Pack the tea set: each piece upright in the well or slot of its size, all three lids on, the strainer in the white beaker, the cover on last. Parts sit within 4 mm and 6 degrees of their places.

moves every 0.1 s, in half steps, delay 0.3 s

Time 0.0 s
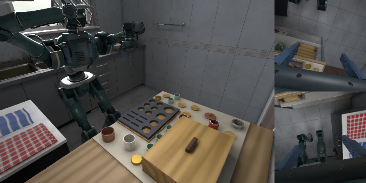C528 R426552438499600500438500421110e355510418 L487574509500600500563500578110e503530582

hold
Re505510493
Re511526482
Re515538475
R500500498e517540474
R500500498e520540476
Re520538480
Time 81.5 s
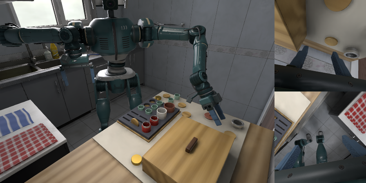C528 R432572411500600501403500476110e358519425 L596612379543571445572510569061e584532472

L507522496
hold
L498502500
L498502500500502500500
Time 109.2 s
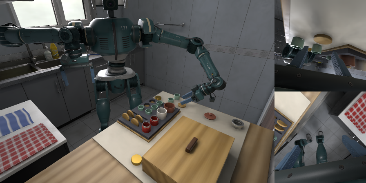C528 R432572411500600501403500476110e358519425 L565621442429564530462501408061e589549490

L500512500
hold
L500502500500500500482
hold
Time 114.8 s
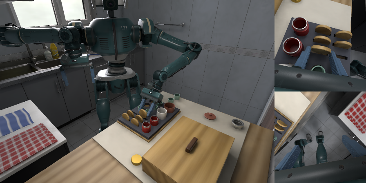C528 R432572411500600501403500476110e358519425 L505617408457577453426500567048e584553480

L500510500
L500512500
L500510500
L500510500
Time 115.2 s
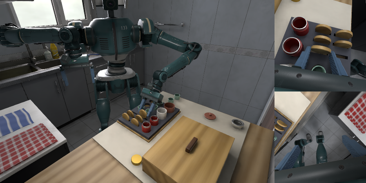C528 R432572411500600501403500476110e358519425 L505618408457577453426500567048e584554480

L500510500
hold
hold
L500502500500500500510
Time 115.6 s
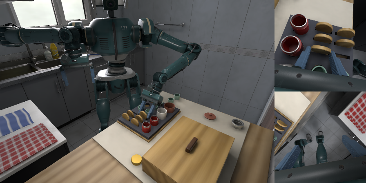C528 R432572411500600501403500476110e358519425 L505621408457577453426500567048e584555480

L500502500500500500505
hold
hold
L502492500
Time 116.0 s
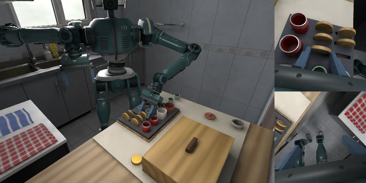C528 R432572411500600501403500476110e358519425 L505621408457577453426500567052e584555480

L502466500
L505442497503494504500
L522434496515480511500
L537438493527468521500e517462515
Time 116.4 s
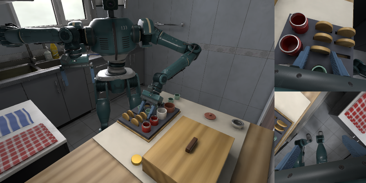C528 R432572411500600501403500476110e358519425 L505620408457577453426500567053e584555480

L547456491534458526500e515466515
L553472489536454529503
L555484489539452531500
L557490489540452529500
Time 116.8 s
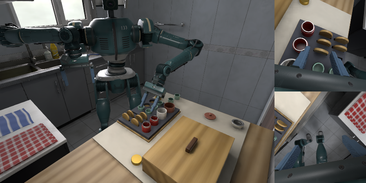C528 R432572411500600501403500476110e358519425 L511606407457579456416483552053e588547484

L557494489540452529500
L555496489539450531500
L555502489539450531500
L555502487538450529504
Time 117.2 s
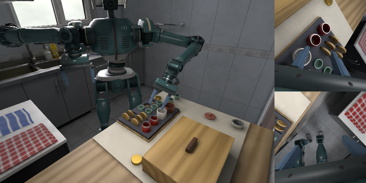C528 R432572411500600501403500476110e358519425 L523603404454581463412454510056e589545487

L555504487538452529500
L555506487541452531500
L555508489538452529500
L555510487538452529500
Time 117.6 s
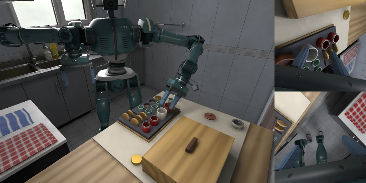C528 R432572411500600501403500476110e358519425 L534603402448579468427440468059e590545489

L555512487538452529500
L552514486538452529500
L555516487538452529500
L555518487538452529500
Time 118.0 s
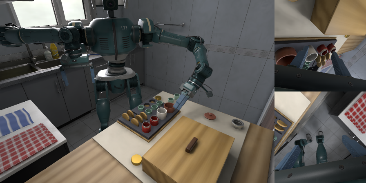C528 R432572411500600501403500476110e358519425 L546605400442576471462442428060e590546489

L554520485538452529500
L554524483538454527500
L552532486536456527500
L545538489531460524500
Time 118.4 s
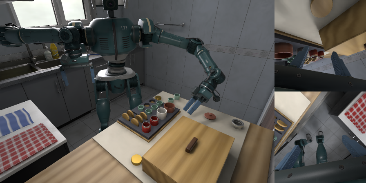C528 R432572411500600501403500476110e358519425 L558608397436570470504464407060e588549486

L529540492521474514500
L515536495512486508500
L507520496
hold
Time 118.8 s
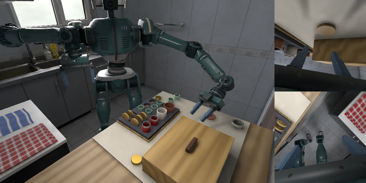C528 R432572411500600501403500476110e358519425 L570616394432565465543497410060e583554479

L500500500
hold
L500504500
L500512500500500498500
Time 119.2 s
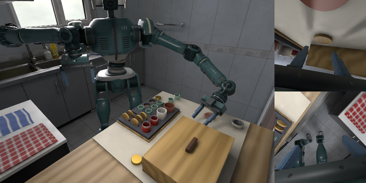C528 R432572411500600501403500476110e358519425 L572620393432564465546500411060e582556477

L500520500
L500530500
L500534500
L500522498
L500510498
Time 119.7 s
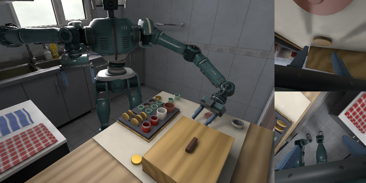C528 R432572411500600501403500476110e358519425 L572623393432565465546500411060e580558476

hold
L500502500500500500483
hold
hold
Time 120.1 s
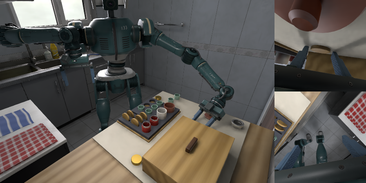C528 R432572411500600501403500476110e358519425 L571627393432565465546500411060e578560474

hold
L500494500
L498470502500500498492
L493444504495506495500
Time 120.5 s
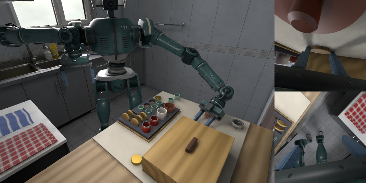C528 R432572411500600501403500476110e358519425 L571627393432565465546500411049e578560474

L478430511486518491500
L462430514478528484500e534452540
L453442518471536479500
L445454521469540476500
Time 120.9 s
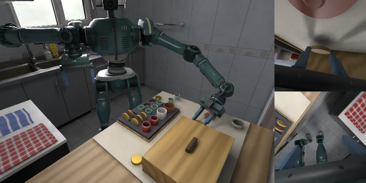C528 R432572411500600501403500476110e358519425 L570619394433566465543496410049e584554480

L441464522466542474500
L441472522464546473500
L441480520464546474500
L439482520462546473500
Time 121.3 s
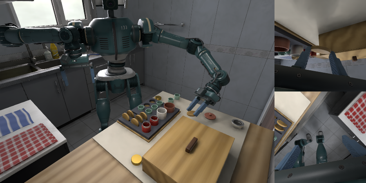C528 R432572411500600501403500476110e358519425 L559607398436570468514470406049e589546488

L439486522462546473500
L441492522464546473500
L439496520464546473500
L439496520464546473500
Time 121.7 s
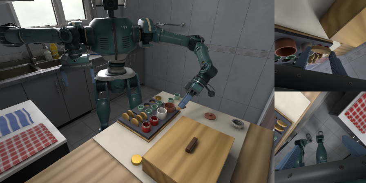C528 R432572411500600501403500476110e358519425 L546602402440574470473446420049e591544492

L439496520464544473500
L441500520464544473500
L441502520462546473500
L438504518462548473500
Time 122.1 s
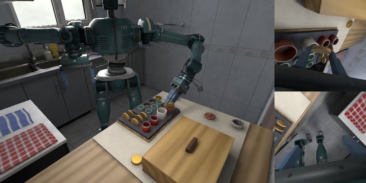C528 R432572411500600501403500476110e358519425 L532601407446578469437438453049e591543492

L438506518464546473500
L438508518464544473500e494502479
L439512520464546473500
L438514518464546473500
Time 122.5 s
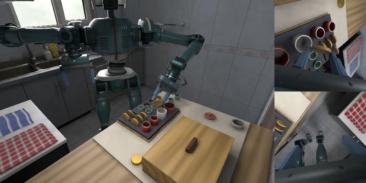C528 R432572411500600501403500476110e358519425 L519601411451580464415447497049e590545490

L440518518464546473500
L440522518464544473500
L444530517466540474500
L452538514471534479500
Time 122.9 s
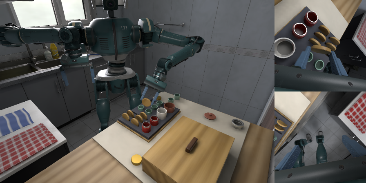C528 R432572411500600501403500476110e358519425 L505604415455579458413471539049e588547484

L473542509483522487500
L491538504493508495500e491518496
L498522500
hold
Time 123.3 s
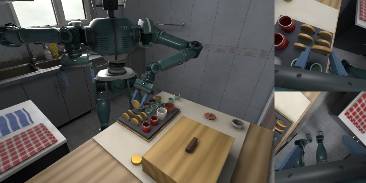C528 R432572411500600501403500476110e358519425 L494611418456576453425498566049e583554479

L502500500500500500500
hold
hold
L500504500
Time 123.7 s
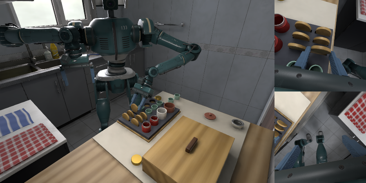C528 R432572411500600501403500476110e358519425 L493615418456576452426500568049e583555479

L500506500502500498500
L500510500
L500512500
L500512500
L500510500
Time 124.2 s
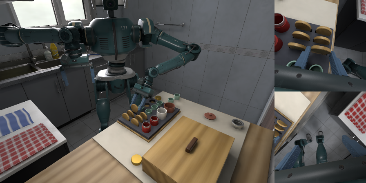C528 R432572411500600501403500476110e358519425 L493616418456577453426500568049e582555478

L500510500
L500512500
L500512500
L500510500
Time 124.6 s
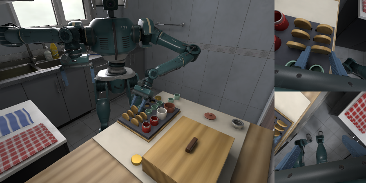C528 R432572411500600501403500476110e358519425 L493618419457577453426500568049e582557478

L500506500
hold
hold
L500502500500500500510
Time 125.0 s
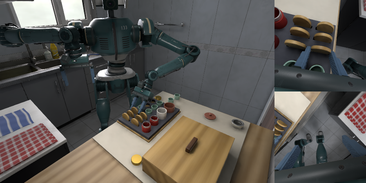C528 R432572411500600501403500476110e358519425 L493621419456577453426500568049e582558479

L500500500500500500504
hold
hold
L500490500
